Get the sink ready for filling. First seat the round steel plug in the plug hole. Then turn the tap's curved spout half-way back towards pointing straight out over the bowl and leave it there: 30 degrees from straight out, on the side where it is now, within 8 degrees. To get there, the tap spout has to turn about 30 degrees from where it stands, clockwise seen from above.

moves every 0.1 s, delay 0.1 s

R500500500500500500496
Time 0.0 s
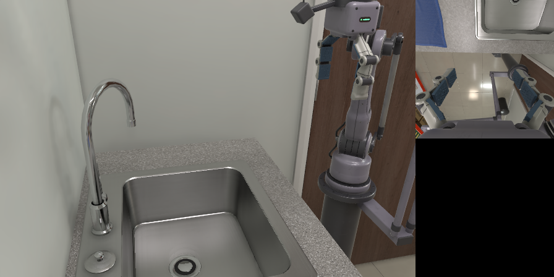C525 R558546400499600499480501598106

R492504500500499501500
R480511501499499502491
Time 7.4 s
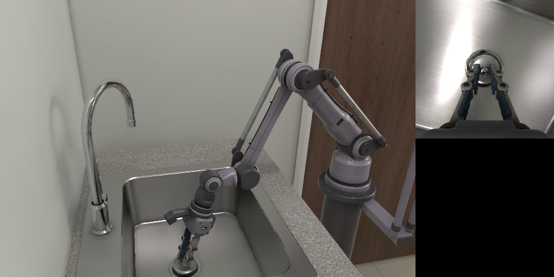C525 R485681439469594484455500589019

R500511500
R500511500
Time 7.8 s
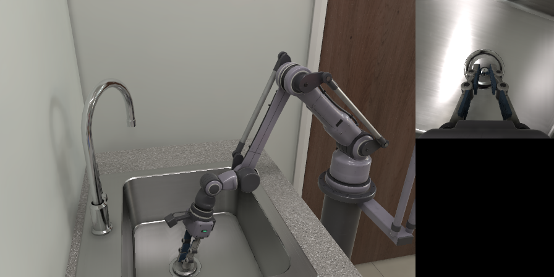C525 R485682439469594484455500589019

R500504500
R500500500
R500499500
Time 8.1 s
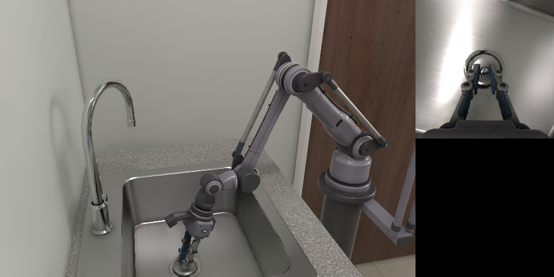C525 R485682439469594484455500589019

hold
hold
R500499500500500500521
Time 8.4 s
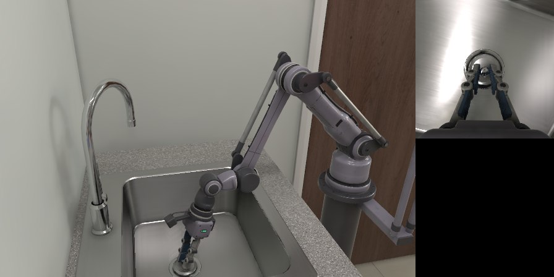C525 R485682439469594485455500589019

hold
hold
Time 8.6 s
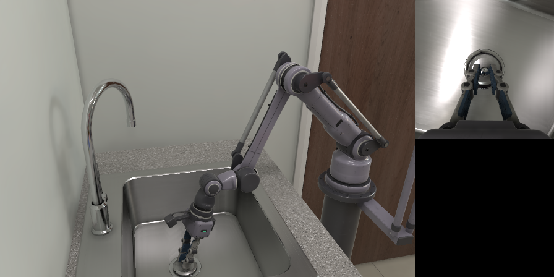C525 R485682439469594485455500589034

hold
hold
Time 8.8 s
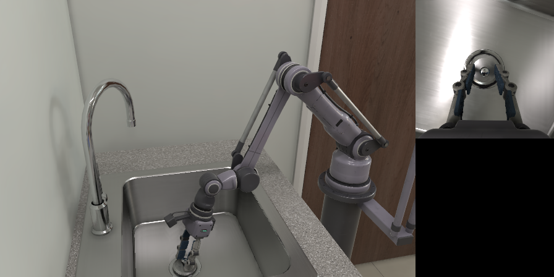C525 R485682439469594485455500589040

hold
R501486502
R502471504
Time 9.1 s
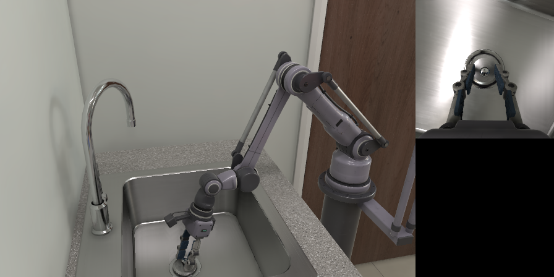C525 R485681439469594485455500589040

R501460508497499504503
R499454512495497508505
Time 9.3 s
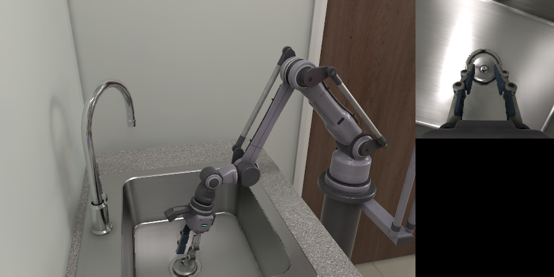C525 R485674440469594484454500589040

R498450516494497509500
R497450519493497510500
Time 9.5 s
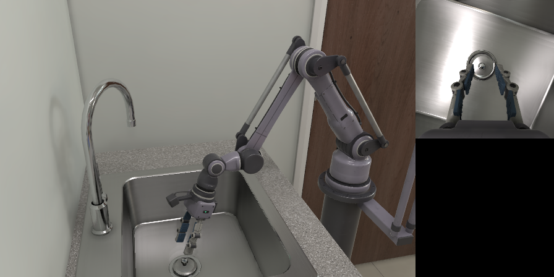C525 R485661444462590478452501588045

R495451521493497510500
R493452523493497511505
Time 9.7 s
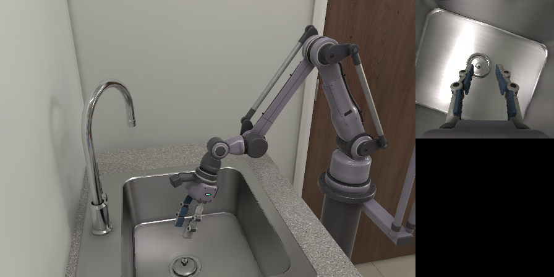C525 R484653448458587474451501587045

R491453524493497511500
R490454525493496510500
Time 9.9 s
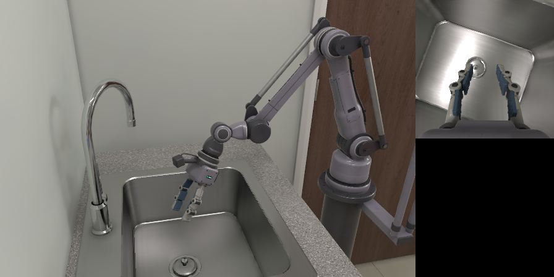C525 R482640454451581468448502585050

R489454525494496510500
R488454526494497511505
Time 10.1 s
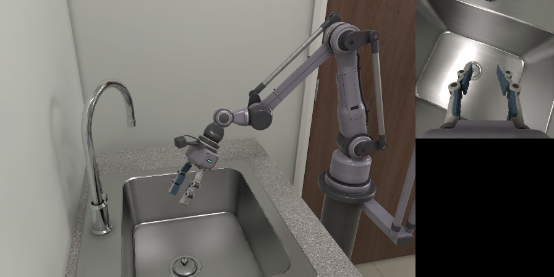C525 R480631459446576463445502584050

R486455526493497511500
R484455526493497511500
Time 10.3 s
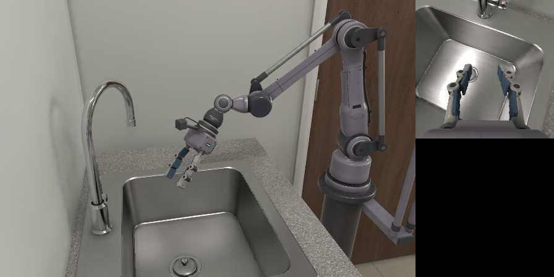C525 R478621465442570458443502582055

R481455525493497511500
R479456523493497510505
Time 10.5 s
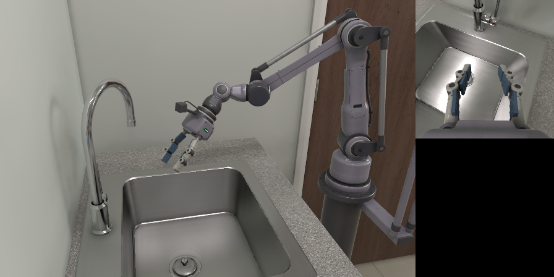C525 R475614469439565455442501581055

R475456521493497510500
R472458518494497510500
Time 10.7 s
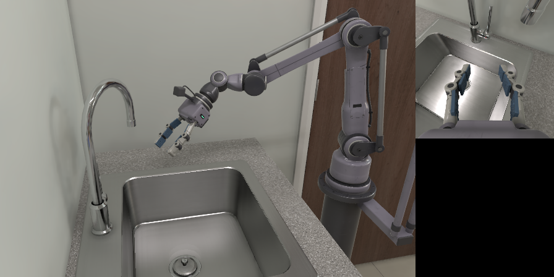C525 R470605474436559451440501580060

R468463511496498507500
R467469504497499504500
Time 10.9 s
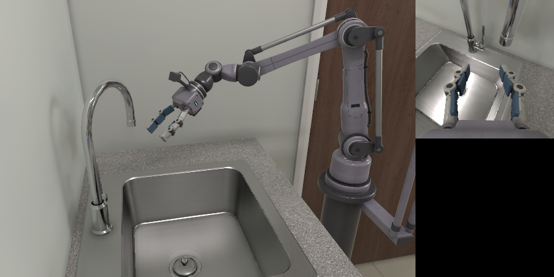C525 R463594477433552447438500578060

R471479497
R476488493
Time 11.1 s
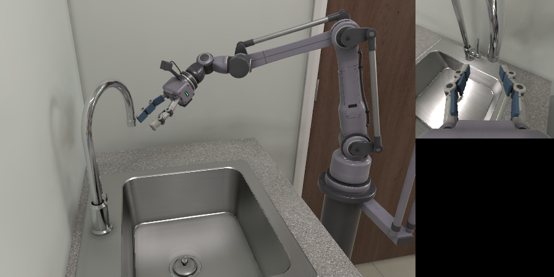C525 R456589477433550446437500578060

R480493491
R484496491
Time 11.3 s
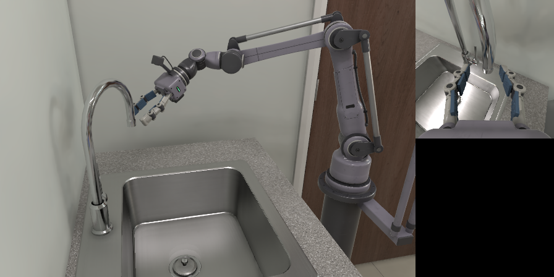C525 R453588476433550446437500578060

R491498494
hold
